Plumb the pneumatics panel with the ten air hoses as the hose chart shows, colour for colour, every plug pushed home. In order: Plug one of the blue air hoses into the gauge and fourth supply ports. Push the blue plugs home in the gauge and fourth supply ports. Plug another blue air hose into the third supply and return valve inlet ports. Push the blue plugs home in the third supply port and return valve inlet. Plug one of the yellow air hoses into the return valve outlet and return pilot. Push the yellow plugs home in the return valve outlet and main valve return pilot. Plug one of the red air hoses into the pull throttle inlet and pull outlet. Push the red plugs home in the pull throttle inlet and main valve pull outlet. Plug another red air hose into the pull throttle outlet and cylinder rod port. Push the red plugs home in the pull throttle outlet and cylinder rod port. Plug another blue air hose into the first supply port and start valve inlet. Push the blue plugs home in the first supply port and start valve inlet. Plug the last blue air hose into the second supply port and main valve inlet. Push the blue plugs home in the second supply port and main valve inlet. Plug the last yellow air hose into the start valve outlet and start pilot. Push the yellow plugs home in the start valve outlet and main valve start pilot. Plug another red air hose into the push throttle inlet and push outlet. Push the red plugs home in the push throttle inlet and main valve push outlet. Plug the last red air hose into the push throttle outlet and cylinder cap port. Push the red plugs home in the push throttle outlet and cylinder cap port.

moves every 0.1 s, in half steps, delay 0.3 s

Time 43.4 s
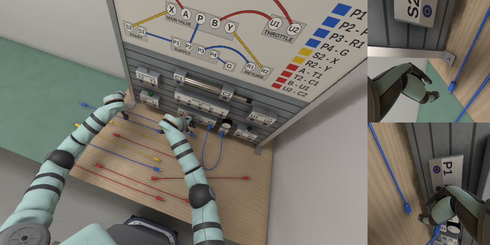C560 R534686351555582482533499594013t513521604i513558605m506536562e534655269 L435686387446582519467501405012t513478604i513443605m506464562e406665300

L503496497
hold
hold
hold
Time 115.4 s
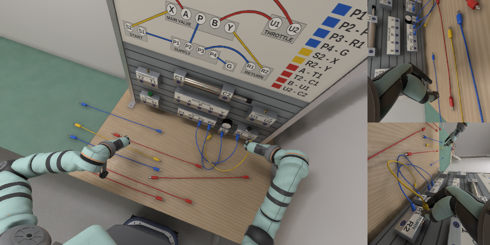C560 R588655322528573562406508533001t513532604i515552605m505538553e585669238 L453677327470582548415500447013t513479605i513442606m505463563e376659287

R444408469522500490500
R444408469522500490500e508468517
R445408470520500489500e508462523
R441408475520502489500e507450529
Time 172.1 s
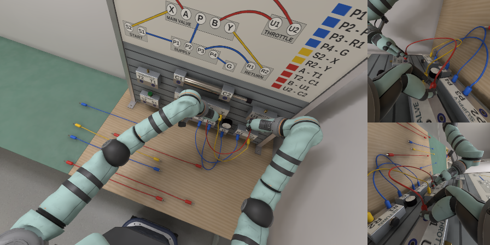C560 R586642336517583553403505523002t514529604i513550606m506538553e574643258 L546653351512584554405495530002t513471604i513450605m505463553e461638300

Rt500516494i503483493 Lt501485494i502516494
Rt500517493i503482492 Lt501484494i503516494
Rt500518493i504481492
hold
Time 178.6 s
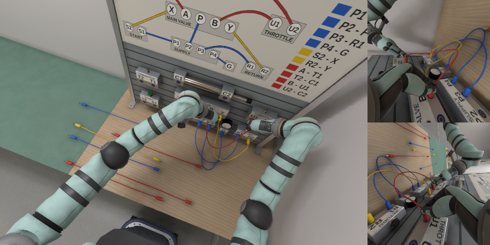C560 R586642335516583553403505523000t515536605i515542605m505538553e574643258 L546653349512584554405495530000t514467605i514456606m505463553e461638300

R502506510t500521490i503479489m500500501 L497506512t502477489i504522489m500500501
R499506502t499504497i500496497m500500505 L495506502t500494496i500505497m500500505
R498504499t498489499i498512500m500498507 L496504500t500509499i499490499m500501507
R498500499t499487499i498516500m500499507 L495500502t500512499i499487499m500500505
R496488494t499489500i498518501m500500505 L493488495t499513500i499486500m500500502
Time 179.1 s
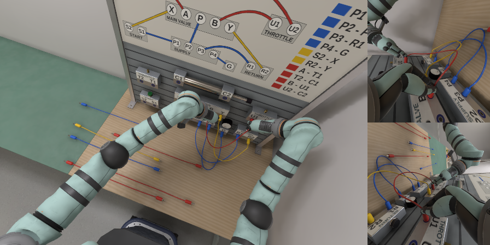C560 R586642335516583553403505523000t514534605i515541605m505537554e574644258 L545653349512583554405495530000t513467605i514456606m505463554e460639300

R493478486i497518501m500500502 L495474482t499507500m500500502
R487474468500504500500i499507500m500500501 L487472468498496499500t500502500i500498500m500500502
R481480453500510500500i500499500m500500501 L479480458496490498500i500501500
R470488437500518500500i500496501 L461486448496484498500m500500502
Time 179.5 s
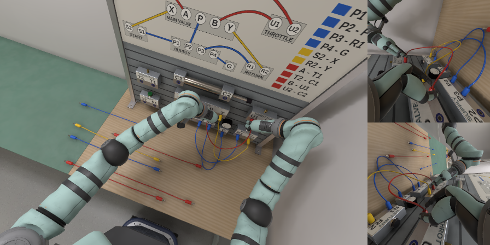C560 R585640334517583553403505523013t513522604i512560605m505536562e575645257 L545651348512584553404495529014t512479604i513441605m505463560e459640301

R461496420497524501500e521558457 L442490438494478498500
R451508416497528501500e521558450 L423498441493472497500e447550506
R446520422497528501500i500499500e520554450 L412508451493470497500
R448530434495528502500e513548455 L404516465494472499500
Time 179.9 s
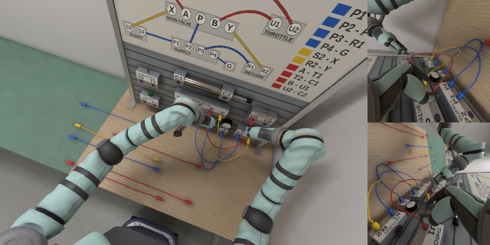C560 R580638321524583550407505536013t513522604i513558605m505536562e579655250 L537649337507585553402497518014t513479604i513442605m505463562e451646303

R449536446495530502500 L400520474495472502500
R451540457496530500500 L401524483495472502500
R452544464497528501500 L400528489495472502500
R455546472497528501500e485536480 L398532493497472503500
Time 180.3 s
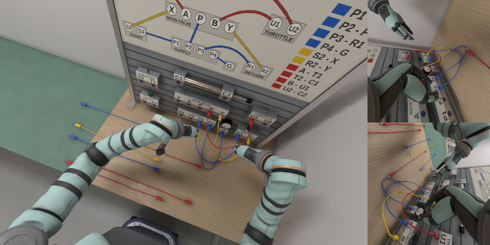C560 R569645306535584542417506556013t513522604i513558605m505536562e583666239 L516652329498586550400500496013t513479604i513442605m505463562e436656304

R458544477496530498500e479532489 L399532496497470503500
R457544484496530498500 L400532500497470503500
R457546488498530499500 L401534503498470504500e423524477
R459546495498532499500 L403538504500470504500e428524471
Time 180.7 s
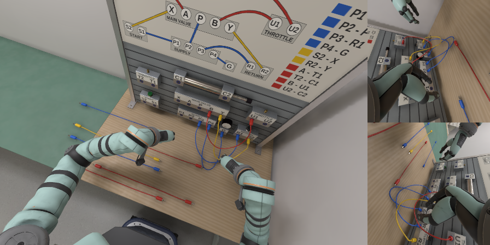C560 R559657299545584530435508575013t513522604i513558605m505536562e580673234 L491660327486587546404499472013t513479604i513442605m505463562e418662302

R461548500498534499500 L404538506500468504500e427520468
R463548506499536497500 L404538511500466504500e429516463
R465548511499538497500 L405540513503464503500e434516461
R466546518499542497500 L408540517505460504500e443516460
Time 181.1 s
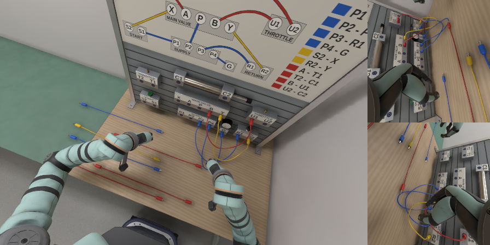C560 R551667298551584518453509588013t513522604i513558605m505536562e575679234 L472667328475587543411498454013t513479604i513442605m505463562e401667296

R469546526499544497500 L414540522504458506500
R476542535499546497500 L425538528505456504500
R482540542499548497500 L437536534507456505500
R492534549499548497500 L458532543507456505500
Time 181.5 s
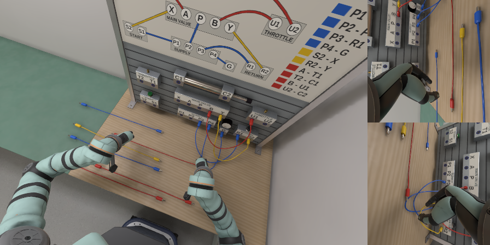C560 R544678302556583500484511598013t513522604i513558605m505536562e562684238 L452677332462585535429497430013t513479604i513442605m505463562e387670287

R502528555501546498500 L477528549507456503500
R508520547501538498500e481466540 L492518544507464503500
R509510534501528498500 L501510533506474502500
R507502518502514501500 L504502517504486502500
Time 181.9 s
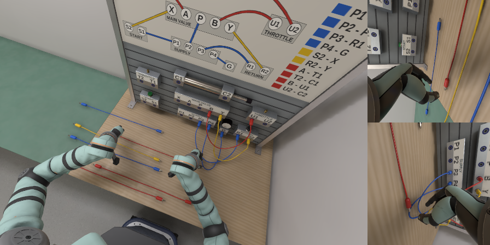C560 R541687314553581476525513596013t513522604i513558605m505536562e549682246 L441685342449583523459500409013t513479604i513442605m505463562e388673285

hold
R503494497502500501500
R502496496 L501496498500500500500
hold
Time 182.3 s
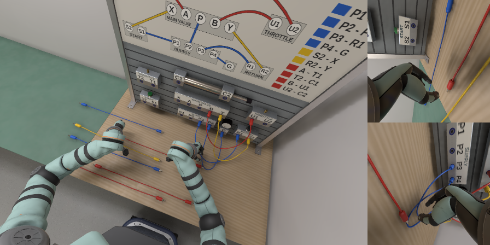C560 R542688317551581471534512593013t513522604i513558605m505536562e547678250 L441686346446582520467501405013t513479604i513442605m505463562e393675287

hold
hold
hold
hold
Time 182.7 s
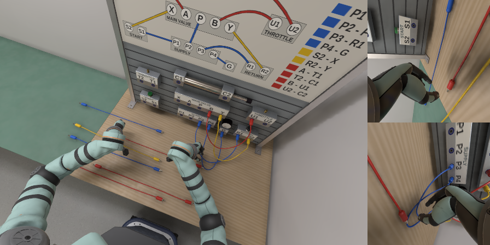C560 R543688317551581471534512593013t513522604i513558605m505536562e548678250 L441686346446582519467501405013t513479604i513442605m505463562e393675287

hold
R503498499 L503496497
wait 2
R502496496
hold
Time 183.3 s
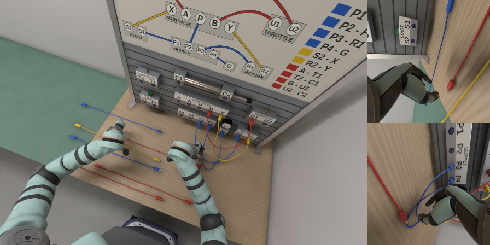C560 R543688317551581471534512593013t513522604i513558605m505536562e548678250 L441686346446582519467501405013t513479604i513442605m505463562e393675287

hold
Re518488508
Re538474512
Re546464515
R501496498e549456517 L502496496
Re547452518
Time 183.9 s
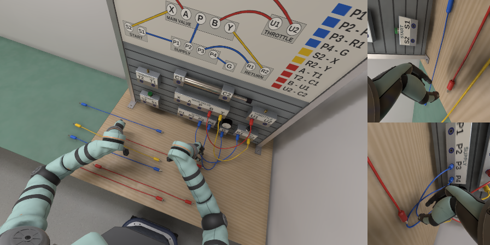C560 R543688317551581471534512593013t513522604i513558605m505536562e552676251 L441686346446582519467501405013t513479604i513442605m505463562e394675287

R502496496
hold
hold
R493508482 L502514494
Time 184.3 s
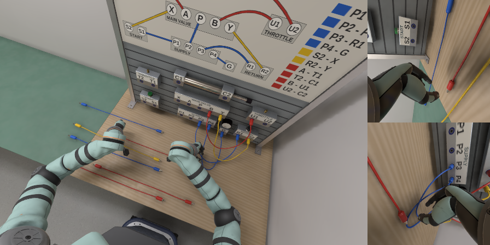C560 R543688318551581471534512593013t513522604i513558605m505536562e560668254 L441686346446582519467501405013t513479604i513442605m505463562e393675287

R488522467e503522482 L501534492
R488532462500498500500e507524479 L501542492500502500500
R490534467 L501544492
R493528480 L500534496
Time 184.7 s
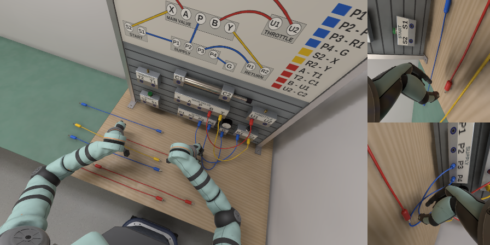C560 R542691314550581471534512593013t513522604i513558605m505536562e560671252 L441690345446582519467501405013t513479604i513442605m505463562e393676286

R499520491t500502500i500497500 L501520498t500498500i500501500
R502512496t499505500i500494500 L501512498t500496500i500504500
R501504498 L502504496
Rt500504500i501494500 Lt501496500i500504500
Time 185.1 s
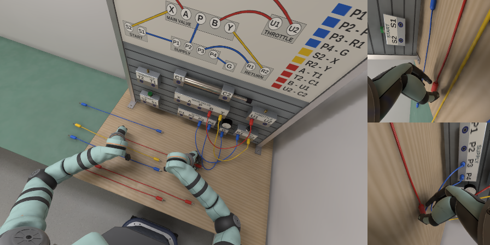C560 R540699310551581472533512594011t513523604i513556605m505536562e561675248 L441699344446582520467501406012t513478604i513443605m505463562e391677284

Rt500504500i501492499 L501500498i500505500
Rt500504500i501492499 Lt501496500
Rt500504500i501492499 Li501506500
Rt501503499i501495498 Lt501496500i501507499
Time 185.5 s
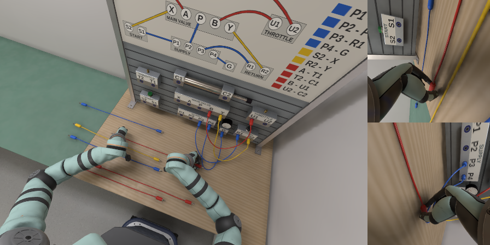C560 R540699310551581472533511594004t513528605i513552606m505536562e561674248 L442699344446582520467501406008t512475604i512446606m505463562e391677284

Rt501508497i502490496m500500498 Lt500496500i501508499
Rt502513495i503486494m500500497 Lt500496500i501508499
R500500496i502486495 Lt501498499i501506498
Rm500500497 Lt501493497i502510496m500500498
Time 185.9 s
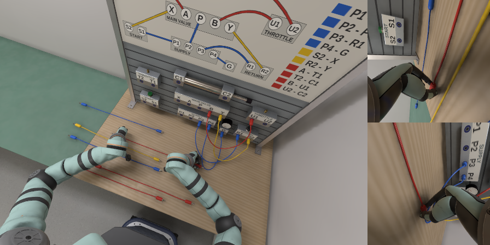C560 R540699310551581472533512594003t513528605i513550605m505536562e561674248 L442699345446582520467501406004t512472604i513448606m505463562e391677284

R499498497499498502500 L499498497500502500500t502488496i503515494m500500497
R497486497498492506500m500500497 L504482495497508501500t502487496i503515495
R494468498496484509500 L514460493497516503500i502514495m500500497
R493442497496472514500t501509497i502491497m500500497 L528432490497528503500t501491497i501509497e502472525
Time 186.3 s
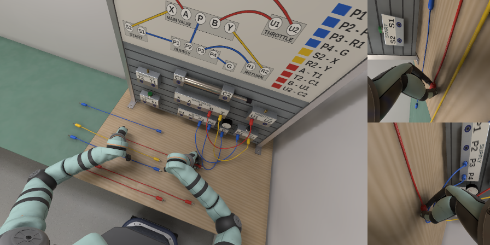C560 R540699310551581472532512594002t513529604i513549605m505537558e562674248 L442699345447582521466502406002t513471604i513450605m505463561e390677284

R493426495495464517500t500507498i501492498 L542414488494536504500t501495498i500506498m500500497e509462534
R495420496496462520500t501509497i502491497m500500498 L554410486492538503500t501493498i501507498
R497422497497464518500t501510496i502489496m500500498e541454507 L562414488493536501500t501491497i501509497m500500497
R502426496497466516500t501512496i502488496e543450507 L568420488493534501500t501490497i501510497
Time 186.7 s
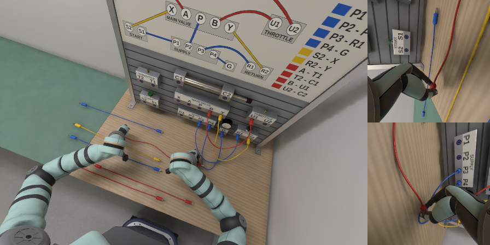C560 R539688310548585479512517598002t513529604i513550605m505537555e567670249 L447686343449582528448497415002t513472604i513450605m505463558e391671288

R505426498499468517500t502513495i502487495m500501498 L573424488494532499500t501489496i502511496m500500498
R510428498502472516500 L575426489494530498500t501490497i501510497m500500498
R513432495503472512500 L577430488494528498500t502489496i502511496
R518438495504472511500t501513496 L579434488495528496500t501488496i502512496m500499498
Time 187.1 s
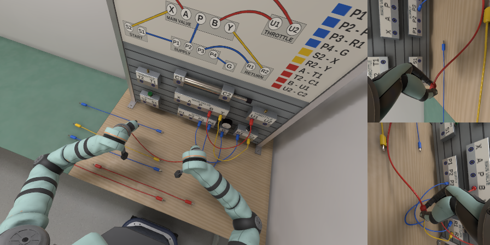C560 R539670311539592491480518596002t513529604i514549605m505537553e575660250 L465667341459583537425493434002t513471604i513450605m505463555e401664298

R522440499505474509500 L583434490496528494500t501487496i502513495
R526442500506476507500e508492497 L585438491496526494500
R530446500507476505500e506496496 L585440491499524493500
R537448501507476505500e509496495 L585442491499524491500
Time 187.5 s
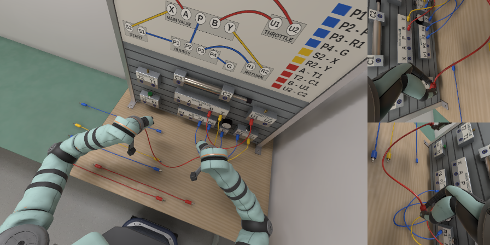C560 R542659311533594501462513591002t513529604i514549605m505538553e580656248 L481654340468585541414492449002t513471604i513450605m505462553e415655305

R543450501507476503500e509494495 L585442491499526491500
R549454504508476501500e507496494 L586444493499526491500
R554458506509478499500e506498496 L585446495500524489500
R560462508510476498500e503498497 L587448496501526487500
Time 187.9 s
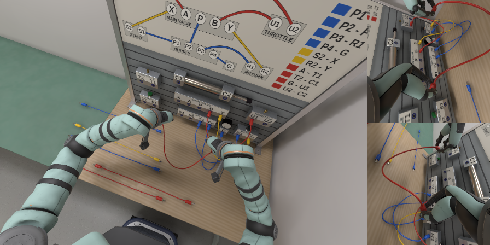C560 R550648312528595512444507583002t513529604i514549605m505538552e583654247 L501642338480587545406496467002t513471604i513450605m505462552e431647308

R567466511511474496500e503498499 L588452499503526488500
R577470514513474495500e499496502 L587454500504526486500
R584476517514474493500e498496506 L588458503505528485500
R588484523513472490500e493492510 L584462508505530483500
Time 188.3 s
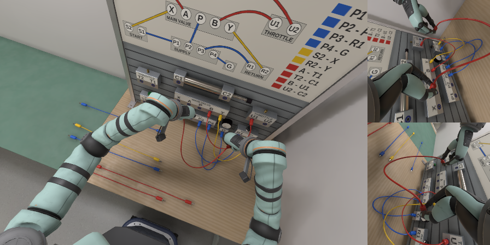C560 R564639314526594524429501571002t513529604i514549605m505538552e584653246 L521631338496588547401503486002t512471604i513450605m505462552e446639307

R590496528514470488500t502513495e491488516 L578472512508532482500
R586510533515468485500e487486520 L569488517509534480500
R576522535516466483500e484484521 L556502522511534479500e517492492
R553526529513472484500 L534510521510526482500e503498497
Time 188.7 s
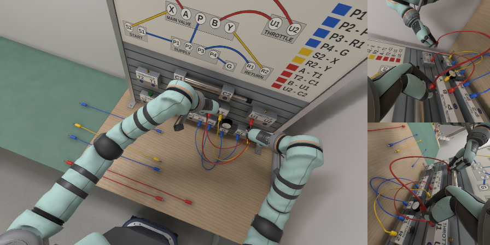C560 R587637321523588541414499550002t513529604i514549605m505538552e584651247 L544623340519586548402515513002t512471604i513451605m505462552e458632303

R528522521508482486500 L514512519506518485500t502486495
R511512509504492491500 L502508510504510491500
Lt503488496i502510496
Rt503511497i501490497 L496498498t502493498i501506498
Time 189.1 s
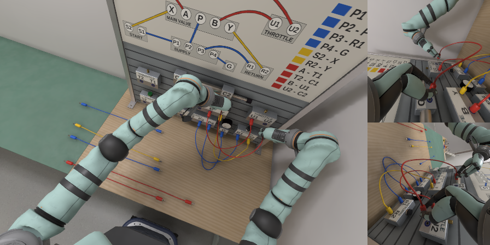C560 R598643328522583552406504533002t513529604i514549605m505538552e582648250 L552625344537580547408525531002t512471604i513451605m505462552e461631302

Rt502507498i500494498 Lt502494499i501505499m500501501
Rt502506499i500495499m500500501
Rt500505499i500494498 Lt500494498m500501502
Rm500500502 L496498498i501507498
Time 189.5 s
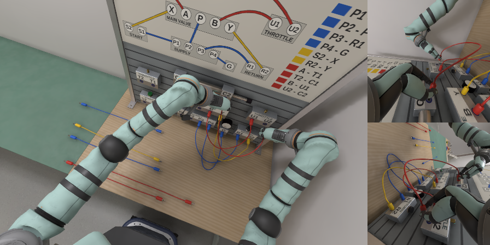C560 R598643328523582552406505533003t515529604i513550606m505538553e582648251 L552625344538579547409525532003t514471604i513449606m505462553e460632301

hold
hold
hold
R494496498 L494496498
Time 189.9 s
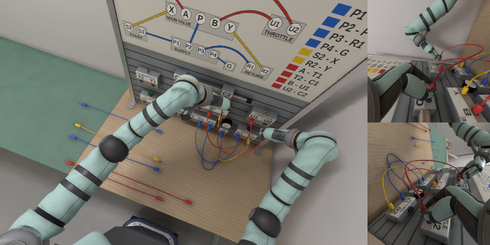C560 R598643328523582552406505533003t515528604i513549606m505538554e582648251 L552625344538579547409525532002t513471604i513449606m505463554e461632301

R493496497 L493496497
hold
L494498498
Rt499506498i501495498
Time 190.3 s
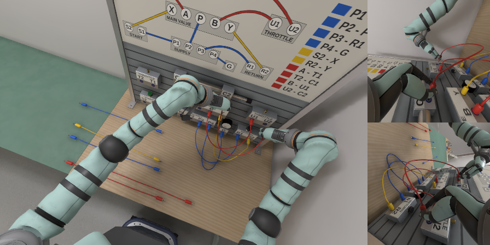C560 R598643328523582552406505533003t515528605i513549606m505538554e582648251 L552625344538579547409525532002t513471604i513449606m505463554e460632302

L496496498
R495494491501502503500 L493494491
R491494481503506508500 L487492470502498501500
R486494461507512514500 L478492445504496502500
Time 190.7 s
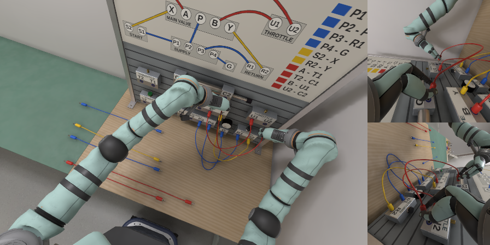C560 R597643328523582552406505533003t514528604i513550605m505538555e582648251 L551625344538579547409525532002t513471604i513449606m505463554e460633302

R480492439510518522500t500507498i501493498 L468494419506494501500t501493498i501508498
R473498421508524527500t500508498i501492498e508572447 L460498406508492501500t501492498i501509497m500499499
R470510409507528529500t500509497i501491497m500500499e502580435 L456508409507490503500t501490497i502511496
R471524407506528527500t500511497i502489497e497582427 L457520423505490504500t501489496i502512496
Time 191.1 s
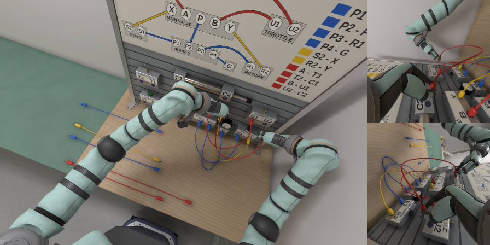C560 R595642320519582555409493542003t514528604i513550605m505538555e584657244 L547624333536578551407524530002t513471604i513449606m505463554e455639303

R473540410501528522500t500512496i502488496e488580423 L460534437502490505500t501487496i502512496m500500499
R476556420497528518500t501513495i502487495m500500499e475576426 L463546456501490507500t501487495i501513495
R480572430494528513500e460574431 L465552470501490507500
R484584445491528507500e446572439 L469560482499490508500i502513495
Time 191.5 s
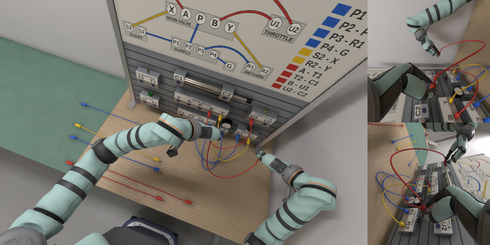C560 R588649298516583554426474562002t513529604i513549606m506538554e583675228 L537630315529576559404520522002t513471604i514450606m506462553e449647304

R487592460489528500500e428566454 L471564492498490510500
R488598473487530494500e415560465 L472566499498490510500
R488600486485532489500 L473568502497490512500
R489594495484532482500e425538467 L476566500494490513500
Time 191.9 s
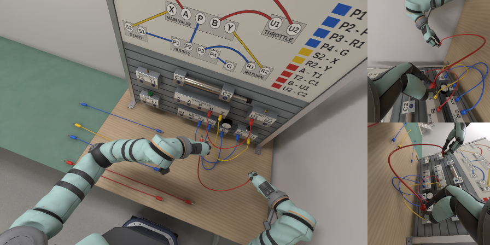C560 R586669287525586545443476578002t513529604i513549605m506538553e571692214 L531644312520577561402514515002t513471604i513450605m506462553e443655302

R488580502484536478500e457524459 L478558499494490515500
R488558503486534477500e483512464 L483542499494490515500t500491497i501509497
R491530505489524480500e503502477 L490524498495492511500t500493498i501507498
R494516504493514486500e512498488 L495508496498496506500t500495499i501506499
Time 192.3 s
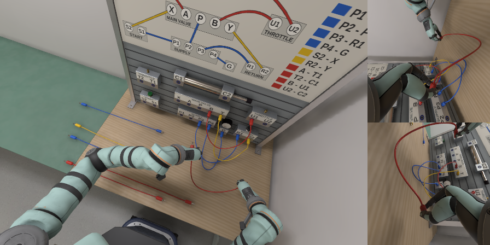C560 R585688285543586528461490591002t513529604i513549605m506538553e555701206 L526658313509580559400506508002t513471604i513450605m506462553e439662300

R496518500t501511497i502490497e506500485 L497500497m500500501
R498520499501502498500t500507498i501494498 L498498499499500502500i501506498
R498518499t500505499i501495499 L498496499
R499514497i501494498m500500501
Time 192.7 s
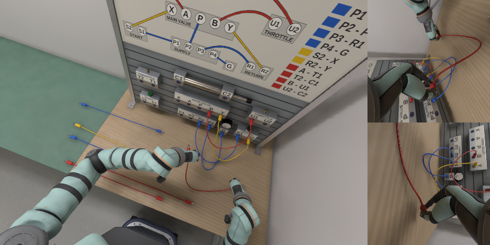C560 R584694286554582517472499596002t513529604i513549605m506538553e556701201 L524662312503582557400501504003t513472604i513450606m506462553e439663300

R499510497
R498504499t500503499i500497499
Rt500501500i499500500m500500499
Rt500499500i500501500m500500499
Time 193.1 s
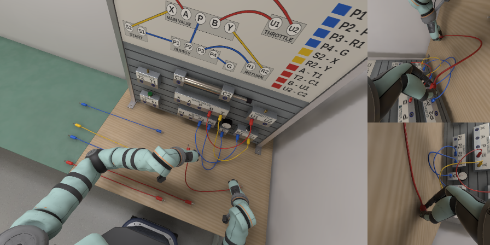C560 R584698286555582517472499596003t513528604i514549605m506538554e555701198 L524662312502582557400500504003t513472604i513450606m506462554e440662300

Rt500499500i500502500
Rt500498500i500503500
Rt501498500i500503500
Rt500495500i499505500m500500502
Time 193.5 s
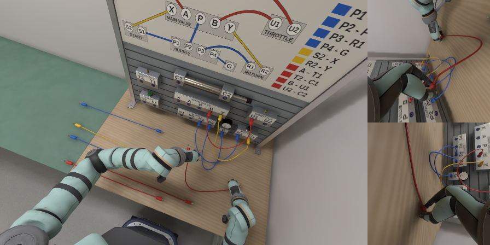C560 R584698286555582517472499596005t513527605i513551606m506538553e555701198 L524662312502582557400500504003t513472604i513450606m506462554e440662300

Rt500497500i500504500m500500504
Rt500498500m500499504
Rt500499500m500498504
Rm500499504
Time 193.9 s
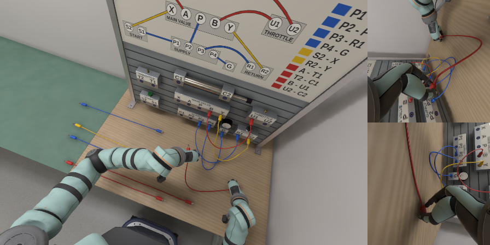C560 R584698286555582517472499596011t513523605i513556606m506538555e555701198 L524662312502582557400500504003t513472604i513450606m506462554e440662300

R498494499m500499503
Rm500500502
Rm500500502
hold
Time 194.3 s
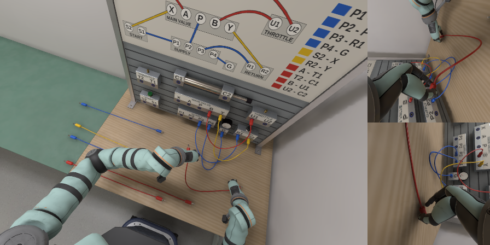C560 R584698286555582517472499596012t513522605i513557606m506536560e555701198 L524662312502582557400500504003t513472604i513450606m506462554e440662300

hold
Rm500501501
hold
hold
L500498500
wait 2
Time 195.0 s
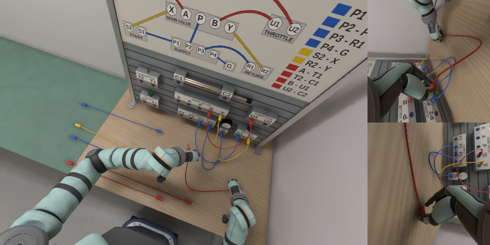C560 R584698286555582517472499596012t513522605i513557606m506537562e555701198 L524662312502582557400500504003t513472604i513450606m506462554e440662300

R501502494500504500500
R500504489500508500500t500503500i500496500
R497502492t500505500i500494500
R497502497t500505500i500494500
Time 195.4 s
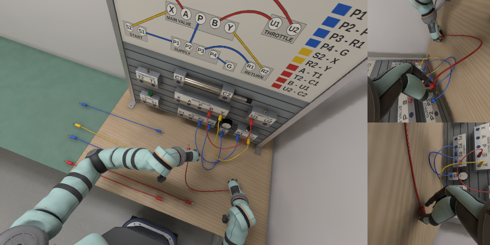C560 R584699286555582516474499596012t513522605i513557606m506537562e555702198 L525662313502582557400500504003t513472604i513450606m506462554e440662300

Rt501505500i501493500
Rt501505500i501492500 Lt501493498m500500501
Rt501505500i501491499
Rt500501499 L499496497
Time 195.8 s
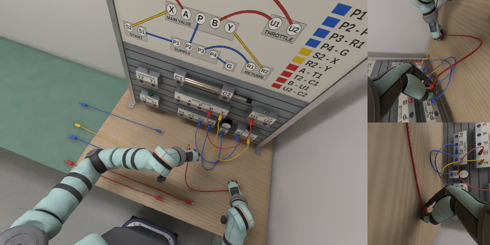C560 R584699285555582515476498597007t512526605i513553606m506537562e554702197 L525662313502582557400500504003t513472604i513450606m506462554e440662300

Rt501506498i502489497m500500499
Rt502512496i503484494m500500497
Rt502515495i503481493
Rm500500497
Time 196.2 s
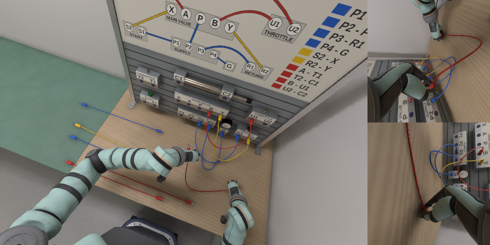C560 R584699285555582515476498597004t512528605i513551607m506537562e554702197 L525662313502582557400500504003t513471604i513450606m506462555e440662300

R501500498t502515495m500500497
R498484499501492498500 L500494500499502497500
R497462501503482497500m500500497 L503490503499504497500
R499436508507470494500t501510497i502487496 L509478510497508497500
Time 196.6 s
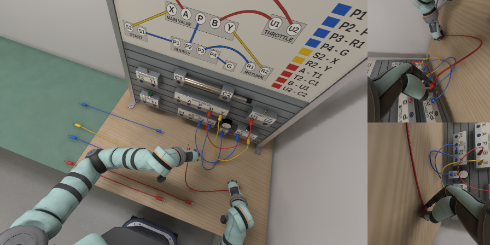C560 R584699285555582515476498597002t512529604i513550607m506537559e554702197 L525662312502582557400500504003t513471604i513450606m506462555e440662300

R504416517510460491500t501507498i502491497m500500498 L514466517496510494500
R512412527510454491500t501509497i502489496m500500498 L524454526495510491500
R522414536508454492500t501511497i502488496e579452543 L531442533495512491500
R530418546503456493500t501513496i502487495m500501498e574444556 L538432538497512492500t501493498
